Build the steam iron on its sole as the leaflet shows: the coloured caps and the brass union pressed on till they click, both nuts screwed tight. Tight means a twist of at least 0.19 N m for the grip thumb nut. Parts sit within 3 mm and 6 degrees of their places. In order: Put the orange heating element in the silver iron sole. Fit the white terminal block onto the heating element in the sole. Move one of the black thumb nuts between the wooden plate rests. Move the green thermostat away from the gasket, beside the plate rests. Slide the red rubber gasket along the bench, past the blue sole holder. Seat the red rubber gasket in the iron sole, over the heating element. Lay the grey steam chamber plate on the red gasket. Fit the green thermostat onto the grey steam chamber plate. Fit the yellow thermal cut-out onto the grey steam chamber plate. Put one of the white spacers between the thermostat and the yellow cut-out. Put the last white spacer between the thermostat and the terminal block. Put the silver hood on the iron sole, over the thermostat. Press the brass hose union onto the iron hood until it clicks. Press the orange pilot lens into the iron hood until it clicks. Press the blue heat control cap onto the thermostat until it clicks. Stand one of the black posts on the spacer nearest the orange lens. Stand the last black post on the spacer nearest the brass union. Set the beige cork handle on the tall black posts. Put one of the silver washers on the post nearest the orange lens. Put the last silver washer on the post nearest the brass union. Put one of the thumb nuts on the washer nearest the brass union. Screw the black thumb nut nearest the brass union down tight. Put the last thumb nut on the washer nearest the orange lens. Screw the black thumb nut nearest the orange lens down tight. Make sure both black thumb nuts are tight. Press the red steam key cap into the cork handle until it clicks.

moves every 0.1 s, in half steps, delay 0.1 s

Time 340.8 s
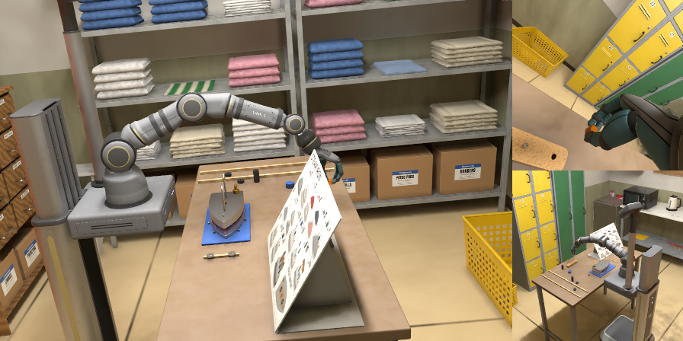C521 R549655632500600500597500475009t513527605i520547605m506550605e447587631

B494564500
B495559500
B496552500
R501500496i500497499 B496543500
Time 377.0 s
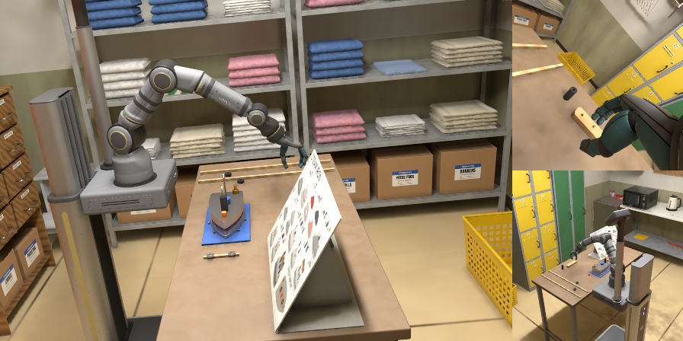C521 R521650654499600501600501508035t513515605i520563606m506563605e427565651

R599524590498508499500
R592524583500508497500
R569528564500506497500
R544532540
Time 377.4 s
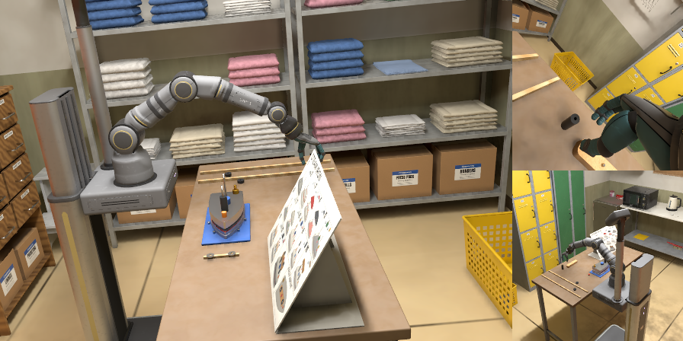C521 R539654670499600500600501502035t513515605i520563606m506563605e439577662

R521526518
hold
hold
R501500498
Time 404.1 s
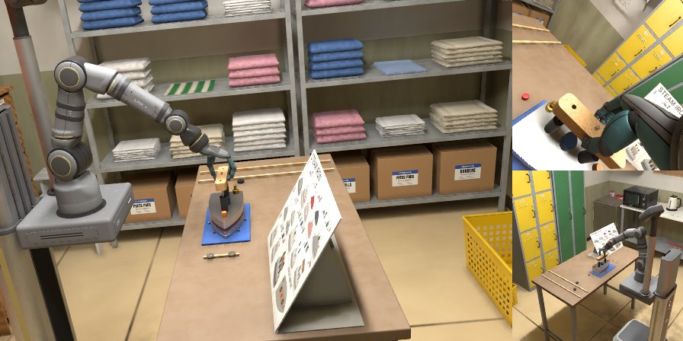C521 R465639614502600502600498498026t513519604i518557605m503558605e371551610

R501532498
R500530500
R499530502
R499534502t503519495i500489497m500494498
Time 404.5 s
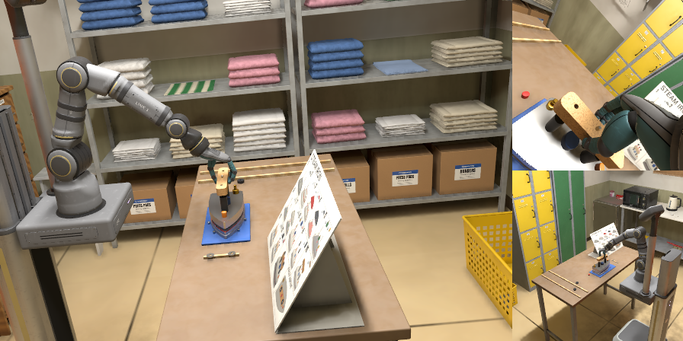C521 R465641614503600503600497498026t512519604i518557605m503558605e373551610

Rt501506499i500496499m500498499
Rt500499500i500501500m500501500
Rt500499500m500501500
Rt500499500i500502500m500502500
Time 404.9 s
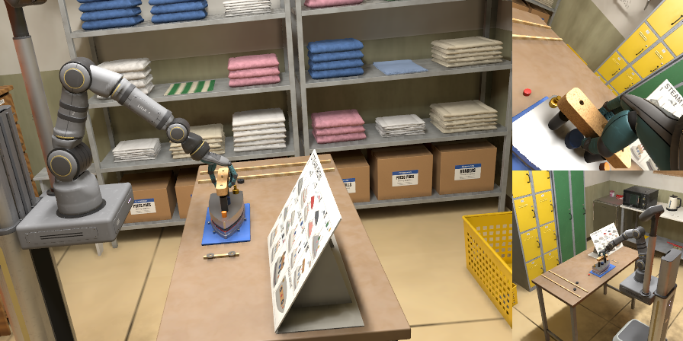C521 R465645614502600502600498498029t513517604i518558605m503559605e375552610

Rt500498500i500502500m500502500
Rt500495500i500506500m500506500
Rt500492500i500510500m500509500
Rt500494500i500508500
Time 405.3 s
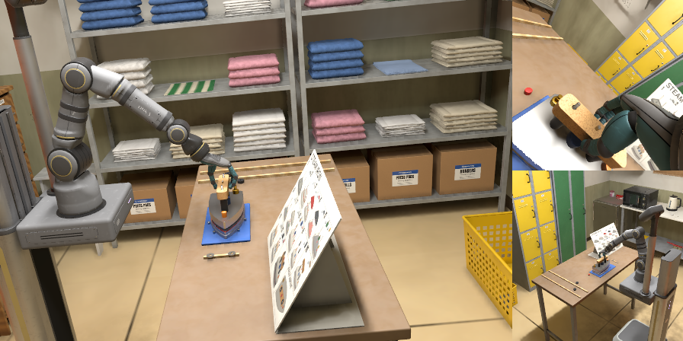C521 R465646614502600502600498498035t512514604i518561605m503562605e375552610

hold
R501500498
hold
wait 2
R501478498
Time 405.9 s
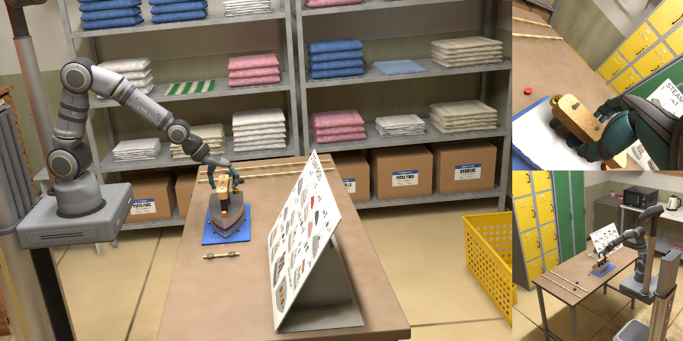C521 R465646614502600502600498498048t512509605i518569605m503569605e375552610

R501458498
R500444497
R500448500
R500464500
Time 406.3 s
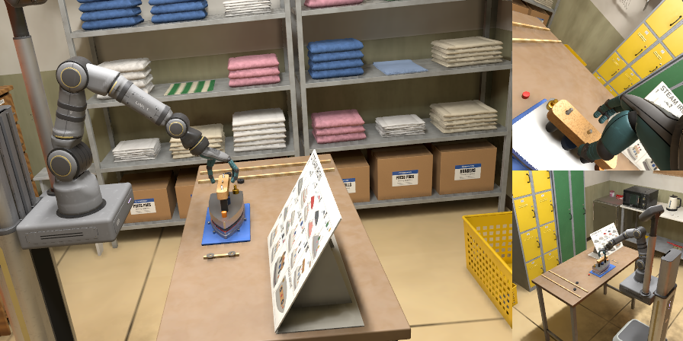C521 R465640614502600502600498498048t512509605i518569605m503569605e373551610

hold
hold
hold
hold
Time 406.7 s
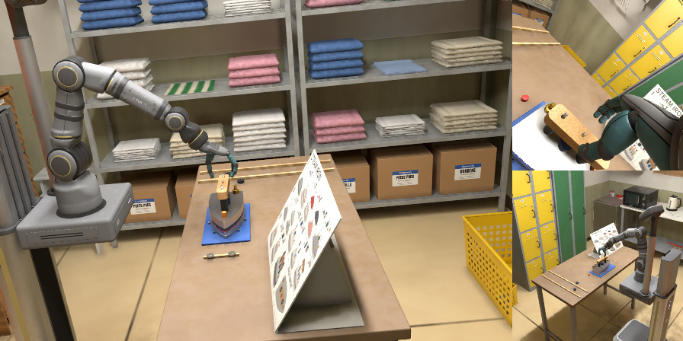C521 R465636614502600502600498498048t512509605i518569605m503569605e370550610

hold
Rt500498500i499503501m500496499
Rt501492501i498510501m500485491
Rt500486500i496515500m501473477
Rt500484499i496515498m502473467
Rt500488498m501484468
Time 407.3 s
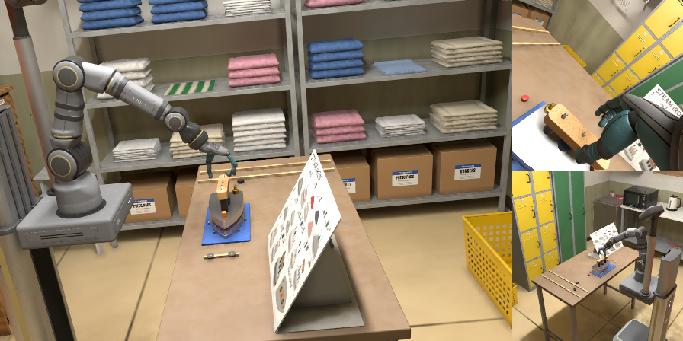C521 R465636614502600502600498498053t513501605i516580606m504553595e370550610

Rm500494484
Rm501498494
Rm501500496
R500500494t500503501i499497501
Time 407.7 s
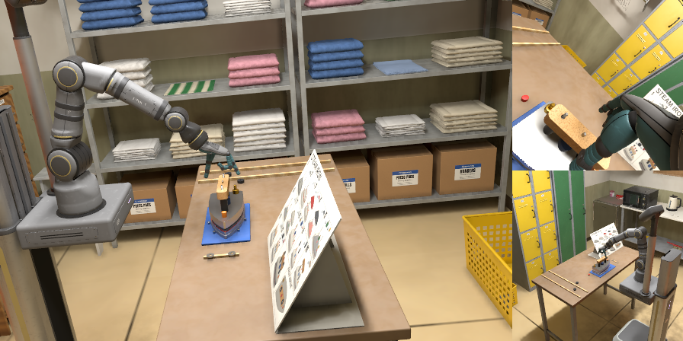C521 R465636614502600502600498498060t513490603i513588604m505537566e370550610

R495508472t500508501i499492500
R490516444t500510498i500488495
R483528412499498502500t500512492i500488489
R478536387t500512487i500489487
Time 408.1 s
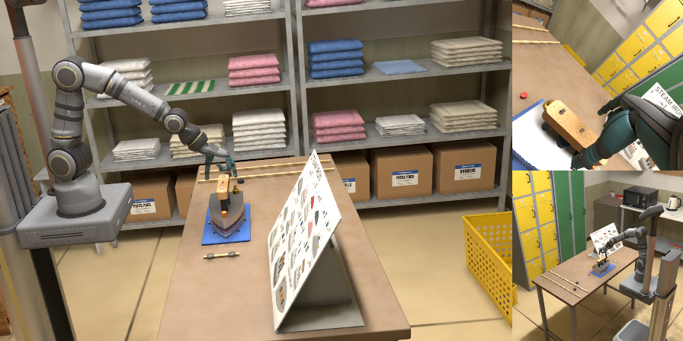C521 R464637611502600502600498498049t513497604i513579604m506537562e370550609

R476542371t500510489i500490492
R474544364t501511493i501490496
R472544363497498500500t500505499i500501500
R472544363t500506498i501494498m500500499
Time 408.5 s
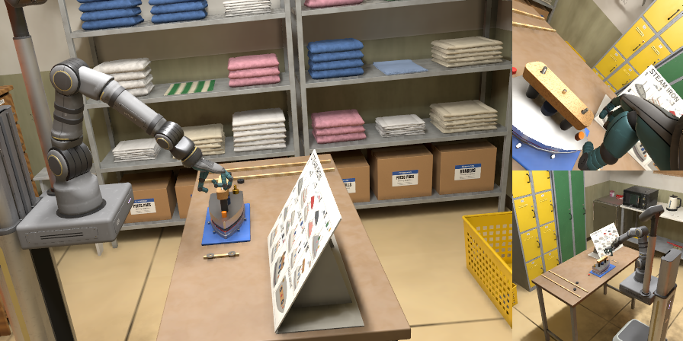C521 R461644592501600502600499499027t513511592i513565592m506537562e372552602

R472546366496498502500t500504499i500497500m500499500
R474552373i501494498m500499499
R479572398t500499500i500500501m500500501
R486588427t500499500i500499500
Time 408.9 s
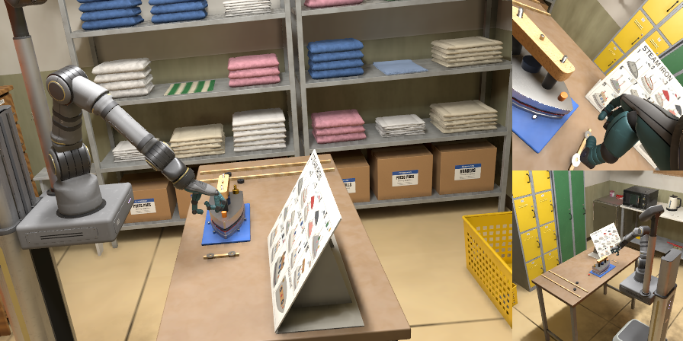C521 R456651571500600501600500500019t513517590i514560591m506536562e373555589

R493588459t501505499i501494499m500500498
R497574482t501500500i500499500m499500500
R500548494t500501500i499503500
R500524500t500499500i499504501m500500501
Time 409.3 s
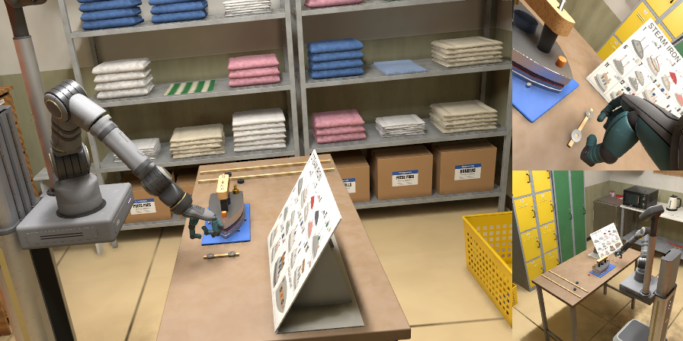C521 R454664562500600500600500500015t514519590i514557591m505537561e375563576

hold
hold
hold
hold
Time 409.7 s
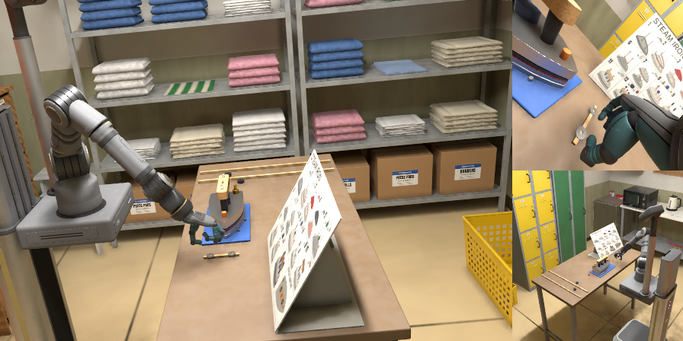C521 R454667562500600500600500500018t514518590i514561592m505537562e375565574

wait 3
R502516501
R503530500500498500500
R503540500
R503540500
R502534501
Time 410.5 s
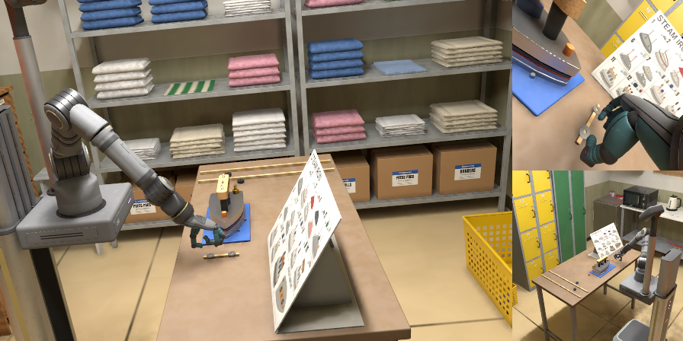C521 R455670562500600500600500500018t514518590i514561592m505537562e376567571

R502528501
R502522501
R502518501
R500512500
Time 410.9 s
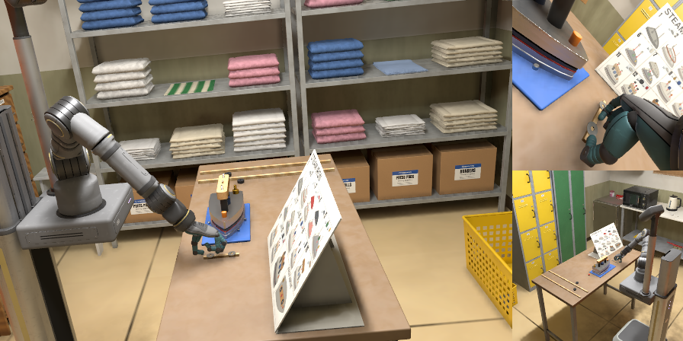C521 R455676562500600500600500501018t514518590i514561592m505537562e377571567

hold
hold
Ri500501500
hold
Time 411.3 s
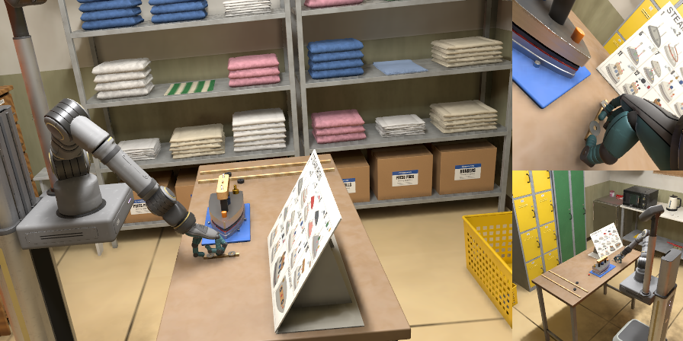C521 R455677562500600500600500501018t514518590i514561591m505537562e377572566

Ri500501501
R500502500
hold
Rt500505500i500496501
hold
Ri500496500
Ri501495500
hold
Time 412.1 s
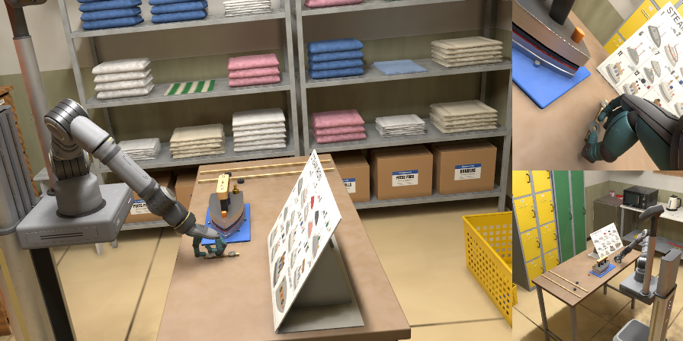C521 R455677562501600500600499501013t514522590i514558591m505537562e377573566

Rt500501501i500497501
Rt501502501
Rt501500500i500499500
Rt501502499i501496499m500500497
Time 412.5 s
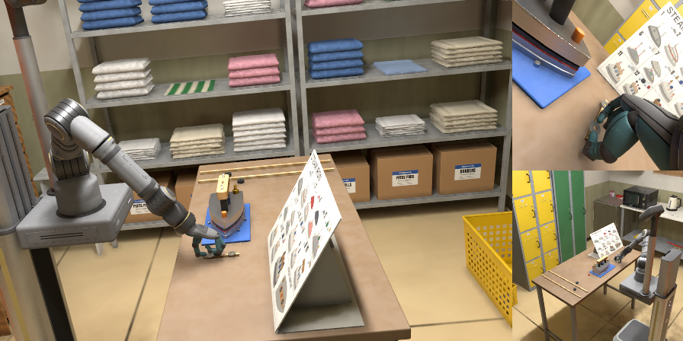C521 R455677562500600500600500501009t514524591i515554591m505537562e377572566

hold
Rt500503499
Rm500500497
hold
Rm500500497
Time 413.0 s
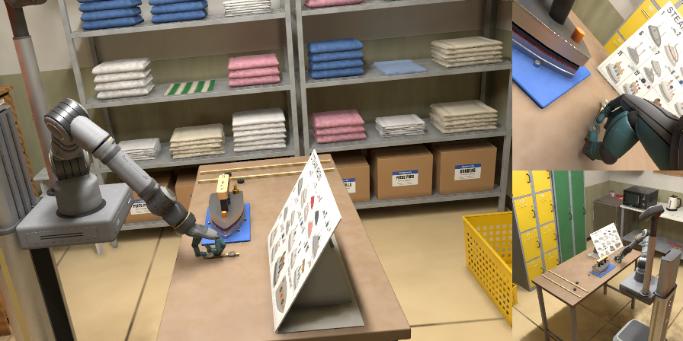C521 R455677562500600500600500501009t515524590i515554591m505537559e377572566

hold
hold
R500492500i500496499m500501498
R500480500
R502468501
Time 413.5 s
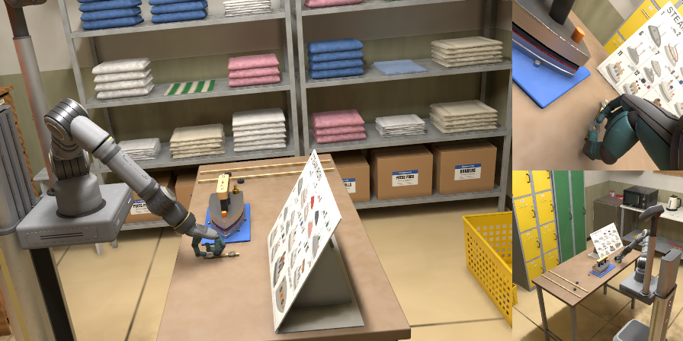C521 R455677562500600500600500501009t514524590i515553591m505537556e377572567

R502456507
R508440528
R514426551
R520414575t500502499
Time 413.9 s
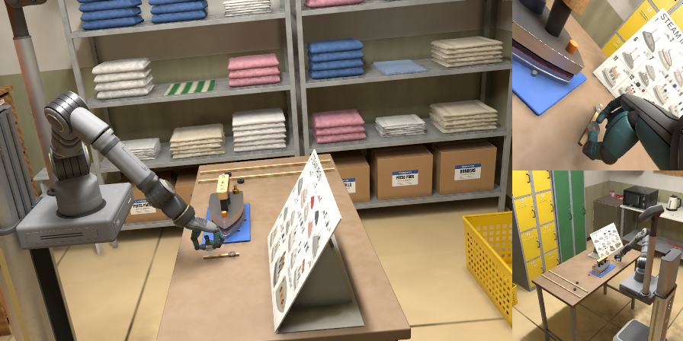C521 R455671563500600500600500501009t514524590i515553592m505538554e376567571

R524410589i501497499m500500501
R526406599
R528404600
R527404601
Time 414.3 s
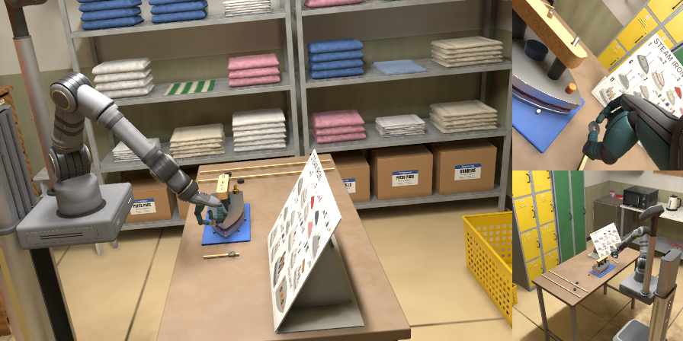C521 R459657576500600500600500501009t514524591i515553592m505538555e376557587

R527404601500502500500t500501499m500499501
R526408599
R526416590i500498499
R520444569m500500501
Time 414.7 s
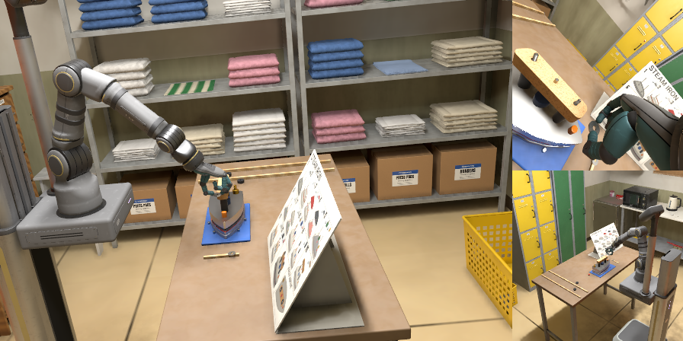C521 R463642592500600500600500500009t515524590i515553592m505537556e373552603

R514474546
R508496525
Rt500503499i501496498
Rm500500499
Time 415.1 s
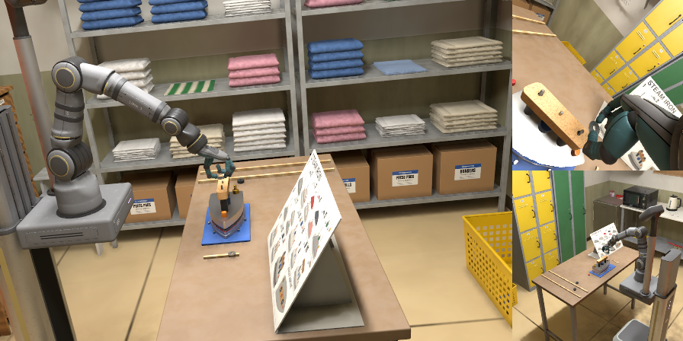C521 R465635601500600500600500500009t515524590i515553592m505537557e371551608

hold
hold
hold
hold
hold
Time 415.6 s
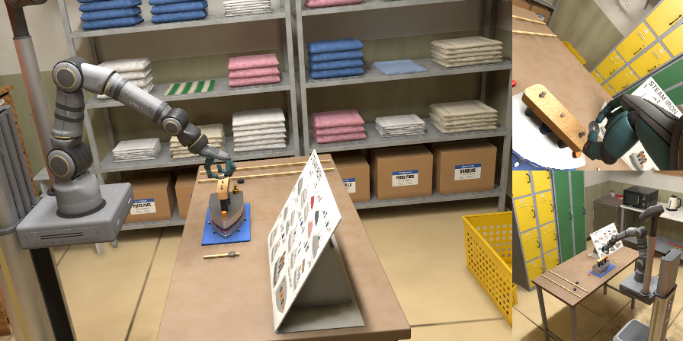C521 R465636602500600500600500500009t515524591i515553591m505537556e371551608

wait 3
R498512499
R497522497
R497528497
R498526499
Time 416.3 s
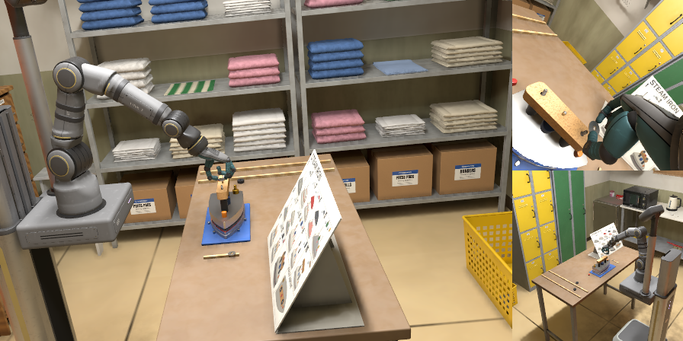C521 R465638602500600500600500500009t515524591i515553591m505537556e372551608

R500522500
R500518500
R500514500
R500512500
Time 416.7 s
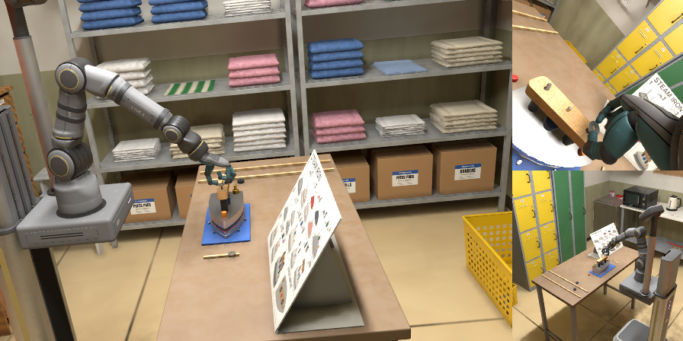C521 R465641602500600500600500500009t515524591i515553591m505537556e373551607

hold
hold
R501502498
hold
hold
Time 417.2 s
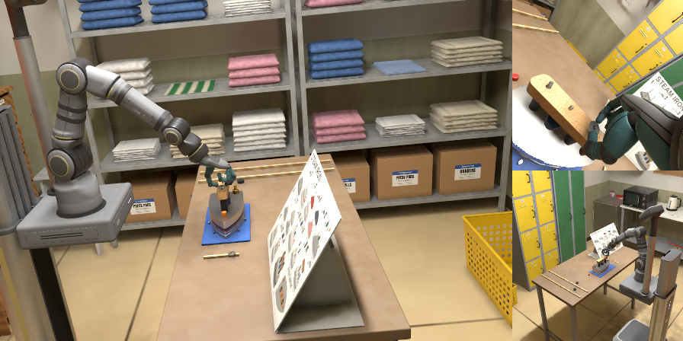C521 R465643602500600500600500500009t515524591i515553591m505537556e374552607

hold
R500504500
R500508500t500502500i500497499
R500510500t500501500i500499500
Rt500499500i500501500
Ri500502500
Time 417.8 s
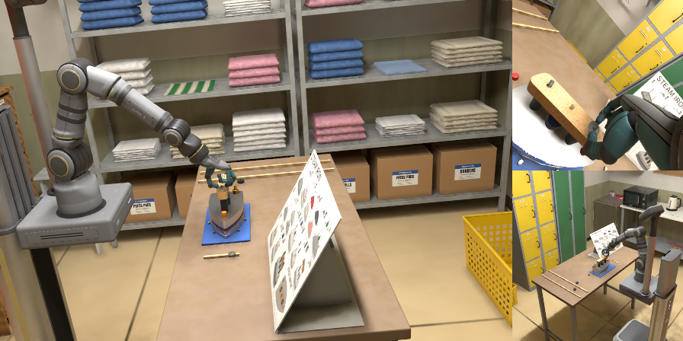C521 R465644602500600500600500500009t514523591i515553592m505537556e375552606

Rt500498500i500503500
Rt499495500i499506500m500500503
Rm500500505
Rm500500505
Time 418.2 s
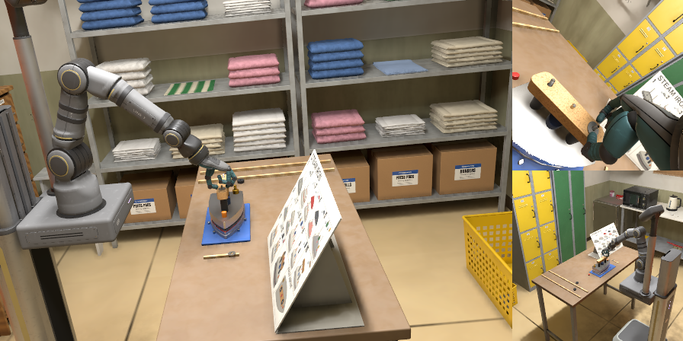C521 R465644602500600500600500500011t514522591i515555592m505537556e375552606

Rt500499500
Rm500500502
hold
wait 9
R501474493t500499500i499501500
